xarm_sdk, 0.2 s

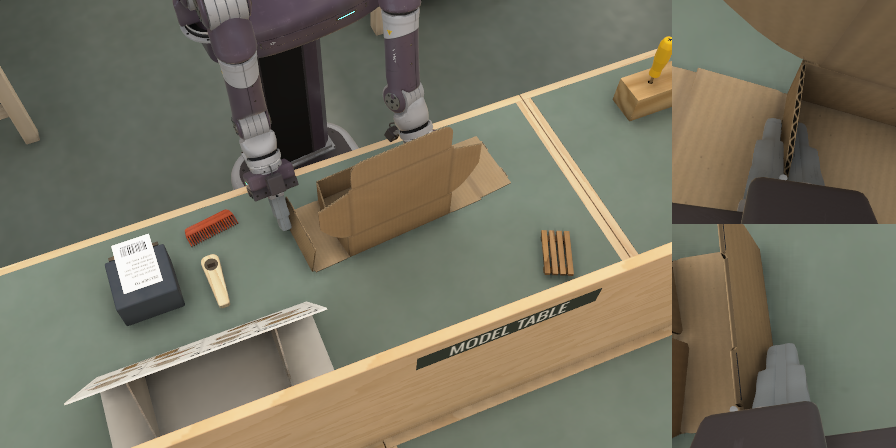R 426 -224 32, 60 -5 -80, -2 -100 5, 0. L 508 91 25, 61 5 -79, 8 -100 0, 7. Base. Camera 1253 -465 1380, -49 21 -85, 46 89 -4
right.set_servo_cartesian([426.4, -224.1, 31.9, 176.3, -36.8, 1.2])
right.set_gripper_position(0)
left.set_servo_cartesian([507.9, 91.4, 25.1, 179.9, -38.1, 4.4])
left.set_gripper_position(61)
base.move(0.0, 0.0, 0.0)

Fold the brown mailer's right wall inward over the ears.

right.set_servo_cartesian([425.0, -227.7, 19.7, 176.3, -36.7, 1.2])
left.set_servo_cartesian([507.6, 91.9, 17.6, 180.3, -38.6, 4.2])
left.set_gripper_position(0)
base.move(-0.1, -0.1, 0.0)
